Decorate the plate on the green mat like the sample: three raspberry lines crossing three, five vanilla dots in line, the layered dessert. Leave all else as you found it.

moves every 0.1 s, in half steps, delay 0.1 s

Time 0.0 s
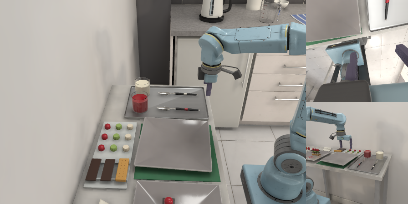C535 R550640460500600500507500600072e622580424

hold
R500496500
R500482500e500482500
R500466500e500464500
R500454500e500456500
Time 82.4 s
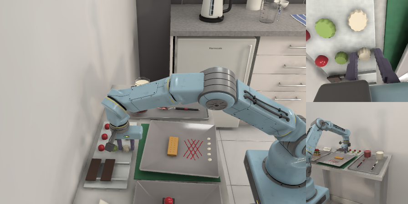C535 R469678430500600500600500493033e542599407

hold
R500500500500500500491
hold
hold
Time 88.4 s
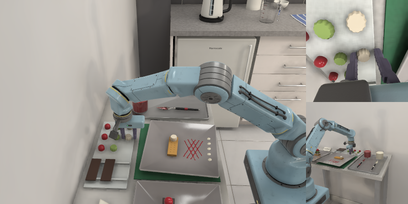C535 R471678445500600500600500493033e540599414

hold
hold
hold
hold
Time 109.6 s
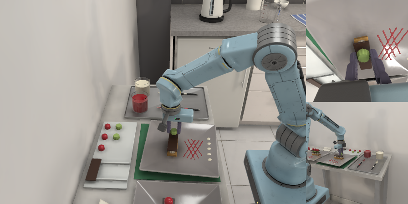C535 R514666439500600500599500485025e574571408

R500512500
R500512500
R500510500
R500506500
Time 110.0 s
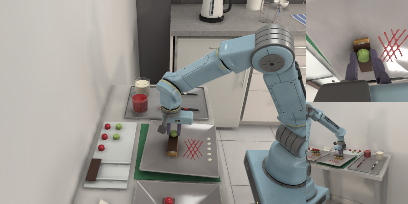C535 R514669439500600500599500485025e573572408

R500504500
hold
hold
R500500500500500500508
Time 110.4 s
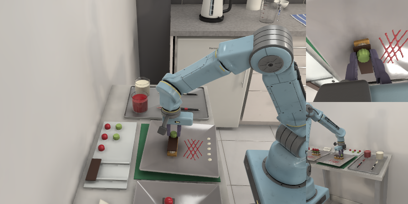C535 R514670439500600500599500485025e572572408

hold
hold
hold
R500496500
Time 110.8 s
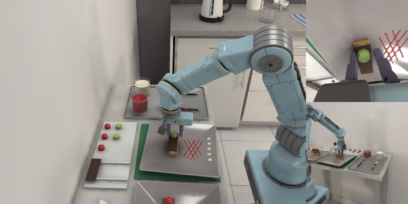C535 R514670439500600500599500485033e572572408

R498474501
R490456502
R460466505
R431490507500496500500
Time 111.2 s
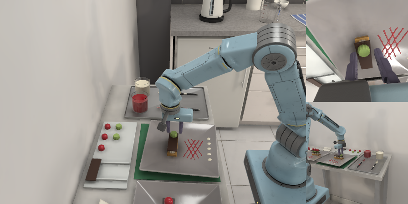C535 R513664439500600500599500485033e574571408

R413504511
R407508513500496500500
R403516513500494500500
R406520512
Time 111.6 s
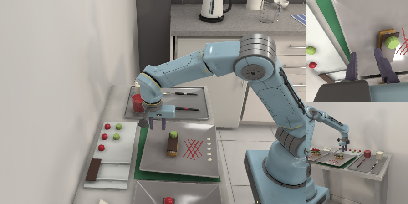C535 R493664442501600500599499488033e557583410

R407522513501496502500
R407524513501494502500
R409524513
R413524511499496503500
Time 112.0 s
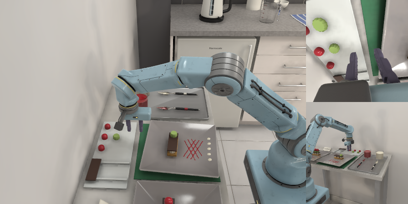C535 R475668444501600500600499491033e545593413

R432524509
R452518506500498500500
R477508502
hold
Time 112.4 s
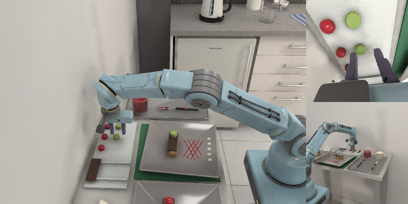C535 R459672446501600500600499493033e534608419

hold
hold
R498510501
R498520501
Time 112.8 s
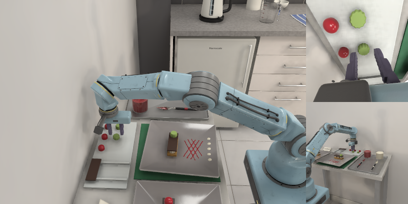C535 R459673446501600500600499493033e534609419

R500524500
R504518500
R504510500
R504506500
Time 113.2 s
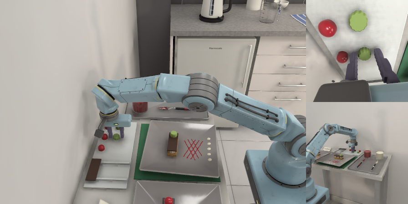C535 R459677446500600500600500493033e533610419

hold
hold
hold
R500500500500500500491
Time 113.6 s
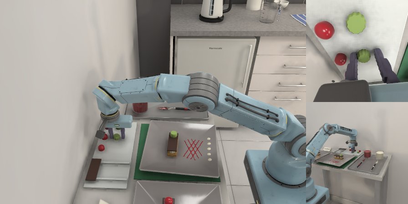C535 R459678446500600500600500493033e533610419

hold
hold
hold
hold
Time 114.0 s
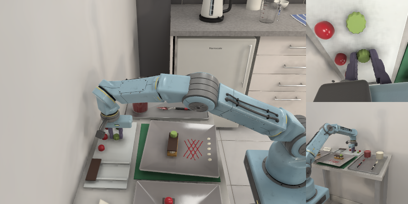C535 R459678446500600500600500493025e533610419

hold
R500474500
R505450498
R532450492501502502500
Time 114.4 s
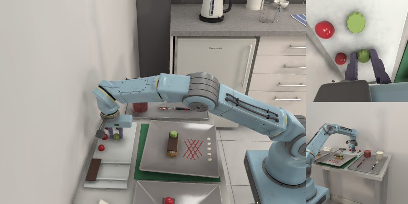C535 R459676446500600500600500493025e534609419

R561466484
R581472476500504500500
R588476476499506498500e565428460
R591482474499506498500
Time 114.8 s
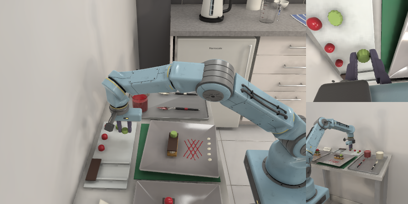C535 R473667443500600500600500491025e547592411

R594484475500506500500
R592486476
R593488473499504498500
R591494474501506497500
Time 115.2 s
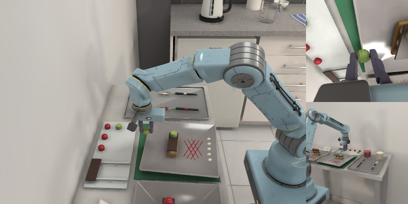C535 R491664438499600500599501488025e560581407

R588502476
R569508482500502500500
R545510488
R524506494
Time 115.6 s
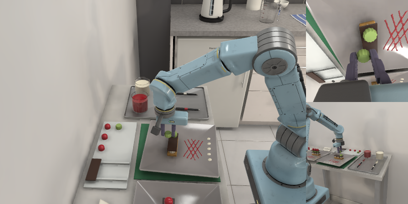C535 R510664433500600500599500485025e574572405

hold
hold
hold
R500508500
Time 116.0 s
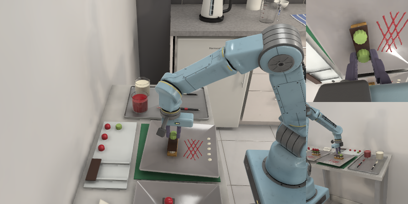C535 R513665432500600500599500485025e576570405

R500516500
R500518500
R500516500
R498514501
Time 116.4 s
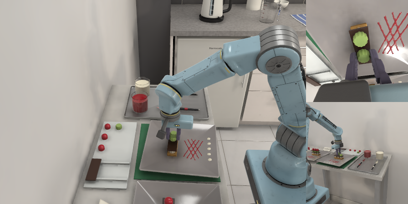C535 R513668432500600500599500485025e574572405

R500510500
hold
hold
hold
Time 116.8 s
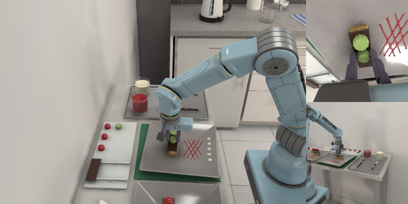C535 R513670432500600500599500485025e573572405

R500500500500500500508
hold
hold
hold
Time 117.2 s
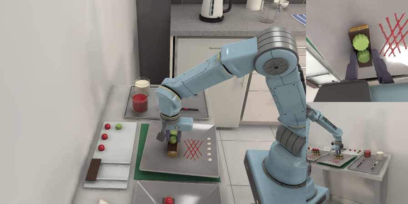C535 R513670432500600500599500485032e573572405

R497486499
R496462500
R479458512
R448478530500498500500
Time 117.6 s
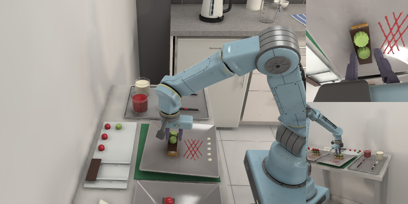C535 R512666432500600500599500485033e575571405

R422498542500496500500
R414506548500496500500
R411512551500496500500
R409518552500496500500
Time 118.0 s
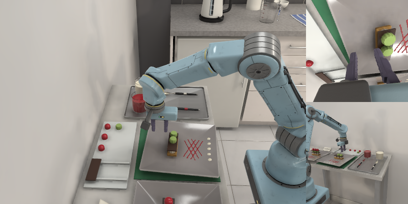C535 R498663440500600500599500487033e564578408

R411520551500494500500
R410522549
R410524549501496502500
R412524548501496502500
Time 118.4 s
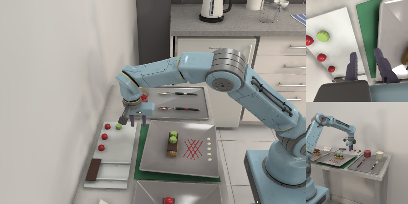C535 R475668453501600500600499491033e542596419

R425524543498496501500
R442524533
R467514519
R485506507501500502500
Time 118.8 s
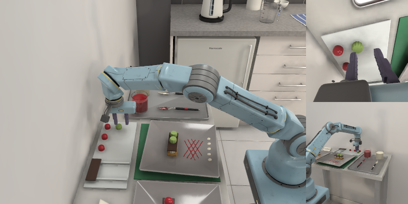C535 R461672461501600499600499493033e533610429

hold
hold
hold
R498510501
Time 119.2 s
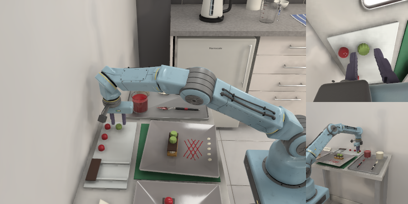C535 R460673461500600500600500493033e533611429

R498520501
R500522500
R502516499
R504510498
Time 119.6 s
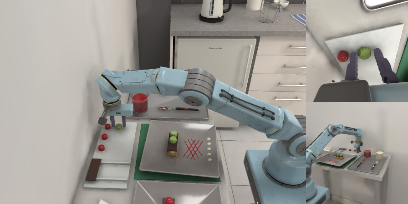C535 R459676461500600500600500493033e532612428

R504506500
hold
hold
R500500500500500500492
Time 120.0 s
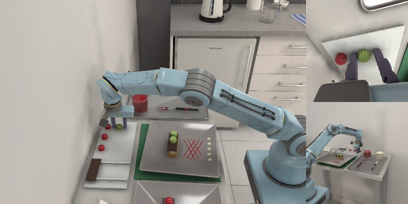C535 R460678461500600500600500493033e532611428

hold
hold
hold
hold
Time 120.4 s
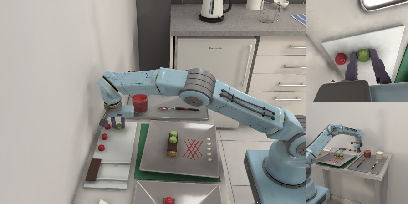C535 R460678461500600500600500493025e532611428

hold
R500474500
R505452496
R532450479
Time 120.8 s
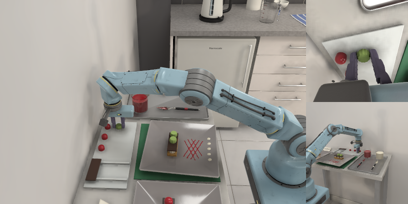C535 R460676461500600500600500493025e533611428

R559464456500502500500e547428444
R577470443500504500500
R585478440502506499500
R588484438502506499500
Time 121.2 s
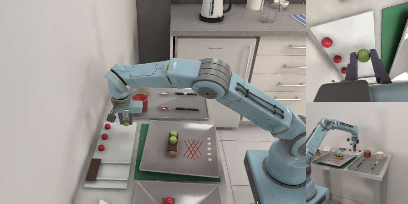C535 R471667453500600500600500492025e542597419

R589486434500504500500
R589486435499506498500
R588488436499506498500
R588496436500504500500
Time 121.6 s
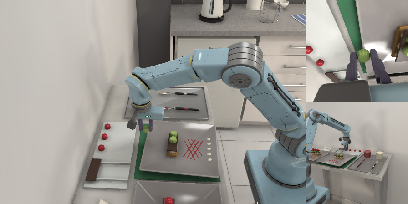C535 R493663438500600500599500487025e563579406

R587502439500504500500
R568506452
R548510465
R523508483
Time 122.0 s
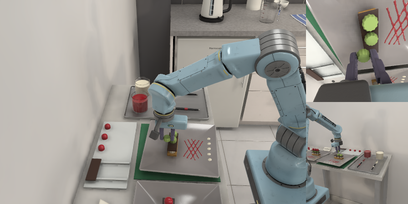C535 R509664427499600500599501485025e575572402

hold
hold
hold
R500508500
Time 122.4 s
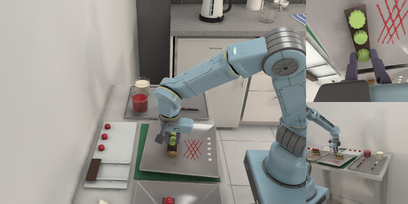C535 R512665424500600500599500485025e577571402

R500516500
R500518500
R500516500
R500514500
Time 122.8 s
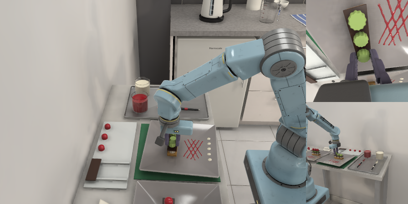C535 R512668424500600500599500485025e575572401

R500508500
R500504500
hold
hold
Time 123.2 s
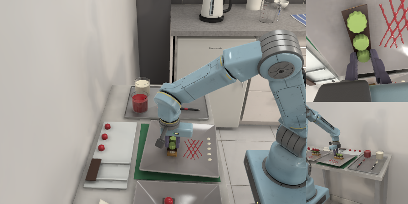C535 R512670424500600500599500485025e574573401

hold
R500500500500500500508
hold
hold
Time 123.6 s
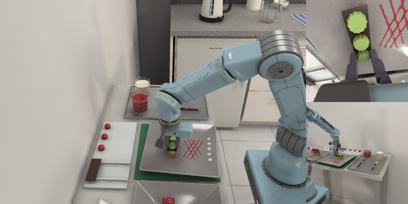C535 R512670424500600500599500485028e574573401

hold
R497486499
R496462500
R476458495501500502507
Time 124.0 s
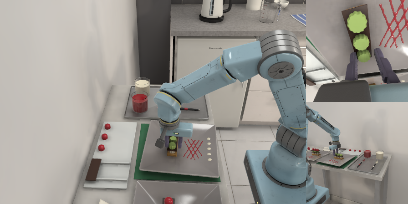C535 R511669424500600500599500485033e575572401

R444476488502498504500
R418496478500496504500
R407502474501496506500
R400506473501496508500
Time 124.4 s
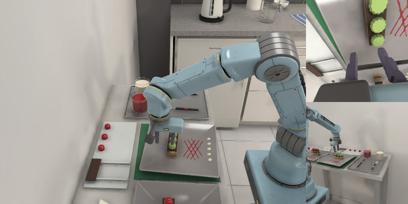C535 R498663421497600500599503487040e567577399

R400512473500496509500
R403514474500496509500
R403512474500496511500
R400514473500496511500
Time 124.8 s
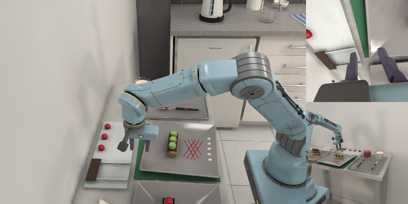C535 R479664416492600501599508489040e557586397

R401514475501496508500
R403516474501496508500
R403518474500498509500
R418518478499498507500
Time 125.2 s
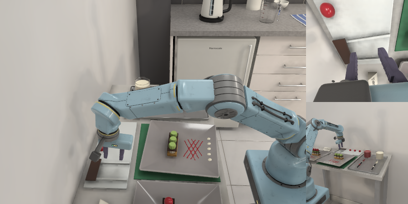C535 R457667410486599501599514492040e543601397

R438518484501498506500
R463512490
R483506497
hold
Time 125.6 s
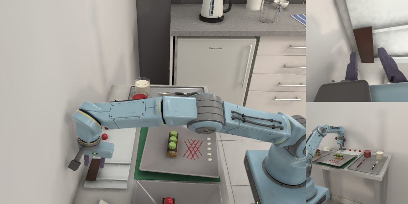C535 R443671406482598502598518493040e533616400

hold
hold
R502502499
R502508499500498500500
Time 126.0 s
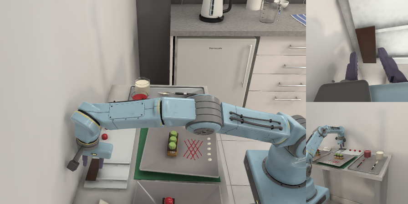C535 R442671406482598501598518493040e533616400

R502510499
R502512499
R502512499
R500512500
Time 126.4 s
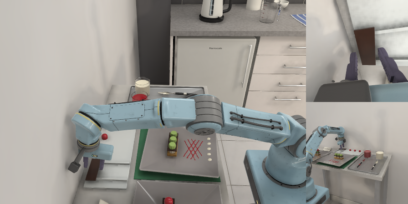C535 R443673406482598501598518494040e533616400

R499510503
R501508502
R500506500
R500506500
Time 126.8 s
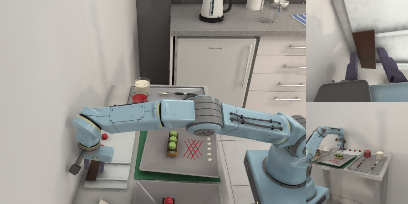C535 R443675406482598501598518494040e533617400

R500506500
R500504500
R500500500
hold
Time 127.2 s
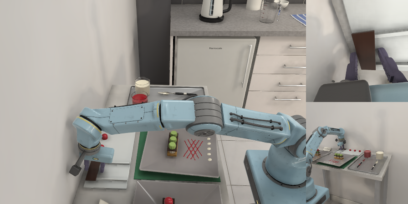C535 R443676406482598501598518494040e533617399

hold
hold
hold
hold
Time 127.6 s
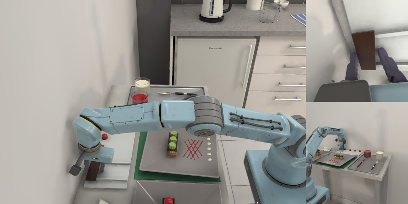C535 R443676406482598501598518494040e533617400

hold
R503500501500500500493
R503502501
hold
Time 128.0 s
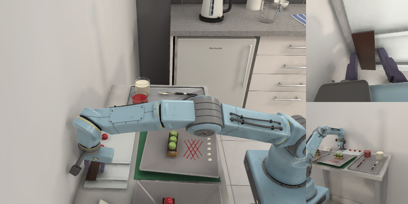C535 R443676406482598501598518494039e533617399

hold
hold
hold
R504478498
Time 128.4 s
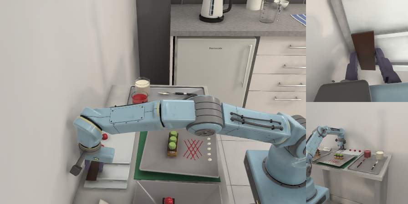C535 R443676406482598501598518494034e533616399

R513454501
R539450513500502500500
R563462527500504500500
R580472532500504500500
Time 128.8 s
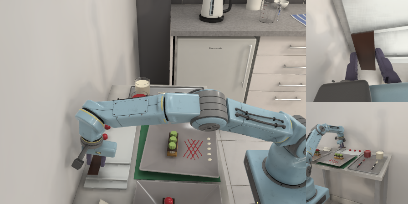C535 R447669407482598501598518493034e537609399

R591478536500504500500
R595484536500504500500
R598488537499504498500
R599490539499504498500
